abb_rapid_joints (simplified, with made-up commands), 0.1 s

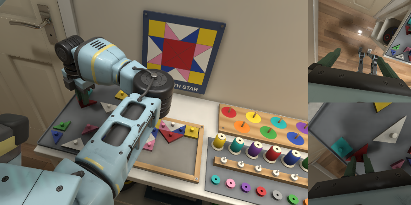R joints 120 21 -90 88 88 -89 97, 549 -74 28, 0 1 -100, -51 -86 -1, 23. L joints 145 50 -82 115 115 -106 70, 421 223 241, 0 0 -100, 0 -100 0, 110. Torso joints 326. Camera 29 -382 579, 71 6 -70, 14 -99 6
T_ROB_R: MoveAbsJ [119.5,21.4,-89.5,87.6,87.5,-88.8,96.8], v10, fine, tool0;
T_ROB_R: g_MoveTo 22.5;
T_ROB_L: MoveAbsJ [145.4,49.9,-82.4,115.1,114.8,-105.7,69.8], v10, fine, tool0;
T_ROB_L: g_MoveTo 110.0;
Set_torso [325.5];

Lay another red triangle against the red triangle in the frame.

T_ROB_R: MoveAbsJ [119.5,21.4,-89.5,87.6,87.6,-88.9,96.7], v10, fine, tool0;
T_ROB_R: g_MoveTo 2.7;
